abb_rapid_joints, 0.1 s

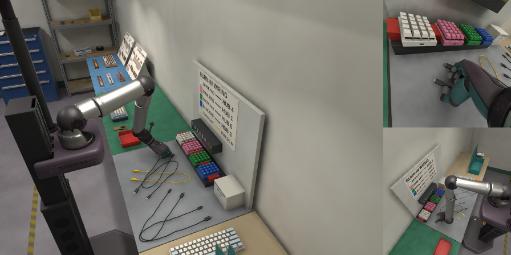R joints -17 83 24 96 60 -57 2, 482 208 796, 16 18 -97, 72 -69 -1, 11, tips 16 28 107, 18 65 108, 7 44 74, -10 40 66, -22 39 60. Torso joints 855. Base. Camera 150 -1076 1838, 31 78 -54, 92 -38 -2
MoveAbsJ [-17.0,82.6,23.8,96.0,59.9,-56.8,1.7], vmax, fine, tool0;
g_MoveTo 11.1;
Set_thumb [16.5,27.9,107.0];
Set_index [17.7,64.5,107.7];
Set_middle [6.5,43.6,74.5];
Set_ring [-10.2,40.1,65.7];
Set_little [-21.7,39.0,59.7];
Set_torso [855.1];
Set_base [0.0,0.0,0.0];

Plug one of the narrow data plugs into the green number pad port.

MoveAbsJ [-17.3,83.2,23.8,95.2,60.1,-56.9,1.4], vmax, fine, tool0;
g_MoveTo 12.3;
Set_thumb [15.8,26.3,108.9];
Set_index [17.4,63.9,107.4];
Set_middle [6.5,43.7,74.6];
Set_ring [-10.2,40.0,65.7];
Set_little [-21.4,39.1,59.7];
